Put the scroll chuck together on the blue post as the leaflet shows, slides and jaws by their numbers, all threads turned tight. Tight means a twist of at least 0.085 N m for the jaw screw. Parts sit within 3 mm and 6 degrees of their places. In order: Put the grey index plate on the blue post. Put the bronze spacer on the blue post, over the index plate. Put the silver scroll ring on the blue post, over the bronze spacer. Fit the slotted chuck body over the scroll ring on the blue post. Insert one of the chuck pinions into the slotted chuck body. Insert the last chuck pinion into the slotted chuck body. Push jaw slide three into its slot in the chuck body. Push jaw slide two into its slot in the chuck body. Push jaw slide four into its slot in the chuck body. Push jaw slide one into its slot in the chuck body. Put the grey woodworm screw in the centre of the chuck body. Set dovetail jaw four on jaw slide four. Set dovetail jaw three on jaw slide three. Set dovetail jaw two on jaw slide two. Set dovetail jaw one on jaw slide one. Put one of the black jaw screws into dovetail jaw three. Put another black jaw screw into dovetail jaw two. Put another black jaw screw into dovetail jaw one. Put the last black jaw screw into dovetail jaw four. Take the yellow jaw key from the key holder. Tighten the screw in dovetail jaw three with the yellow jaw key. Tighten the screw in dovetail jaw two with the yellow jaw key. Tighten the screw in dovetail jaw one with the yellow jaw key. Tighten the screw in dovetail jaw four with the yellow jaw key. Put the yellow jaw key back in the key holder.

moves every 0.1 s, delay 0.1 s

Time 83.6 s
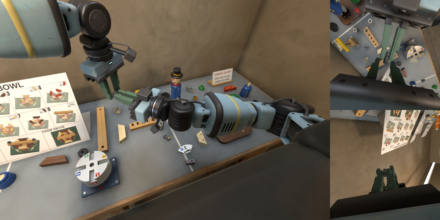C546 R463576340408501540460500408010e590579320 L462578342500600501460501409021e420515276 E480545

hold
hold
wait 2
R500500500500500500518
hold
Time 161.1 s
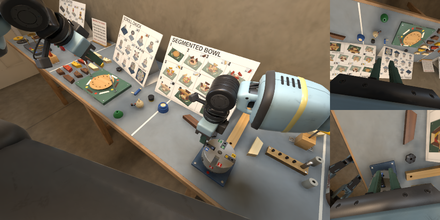C549 R539616317499600500560501580021e604549278 L446561361518582554420480556021e372530288 E519548

R502500499
hold
hold
R498488502
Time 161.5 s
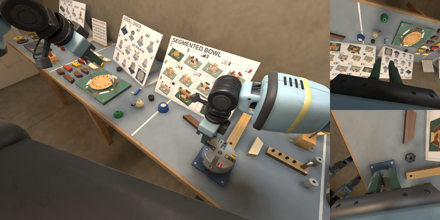C549 R539615317499600500560501580021e604549277 L446562361518582554420480556021e373530288 E519548

R496476503500501500500
R499466499500509500500e501479500
R506466492500518500509e508478495
R512478487500527500500e514486490
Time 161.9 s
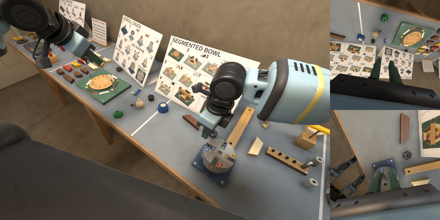C549 R539603316499600500571500571028e605541276 L446561361518582554420480556021e373530288 E519548

R516494484499533500500e517495488
R517503483499535500500
R516504483500536500500
R516503484500536500500
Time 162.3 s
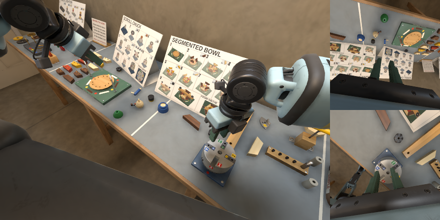C549 R546602309499600501596500527030e613540271 L446561361518582554420480556021e372530288 E519548

R516503483500536500500
R517503483500536500500e516498485
R517503483499536500500e515497485
R517503483499536500500e515499485
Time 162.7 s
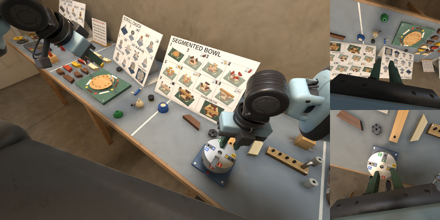C549 R553603302500600501596501473030e620540265 L446561361518582555420480556021e372530288 E519548

R516504483500536500500e515501484
R516503483500536499500
R517502483500536500500
R517504483499536500500
